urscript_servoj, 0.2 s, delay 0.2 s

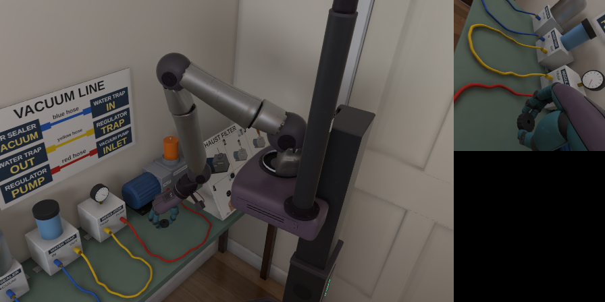R joints -21 67 -5 124 -21 -50 -17, 398 140 73, 15 -12 -98, 60 80 0, 24, tips 15 27 124, 24 66 125, 6 66 125, -10 40 60, -21 40 55. Torso joints 868. Base. Camera -244 902 1015, 40 -74 -54, -86 -51 6
servoj([-0.3589, 1.1639, -0.0960, 2.1690, -0.3736, -0.8787, -0.2967])
rq_move(191)
set_thumb([0.015, 0.027, 0.124])
set_index([0.024, 0.066, 0.125])
set_middle([0.006, 0.066, 0.125])
set_ring([-0.010, 0.040, 0.060])
set_little([-0.021, 0.040, 0.055])
set_torso([0.868])
set_base([0.000, 0.000, 0.0000])

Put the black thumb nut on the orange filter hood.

servoj([-0.1940, 0.9024, -0.1360, 2.2299, -0.5089, -0.7047, -0.1538])
rq_move(229)
set_thumb([0.016, 0.038, 0.122])
set_index([0.023, 0.059, 0.124])
set_middle([0.006, 0.062, 0.124])
set_ring([-0.010, 0.040, 0.058])
set_little([-0.021, 0.040, 0.053])
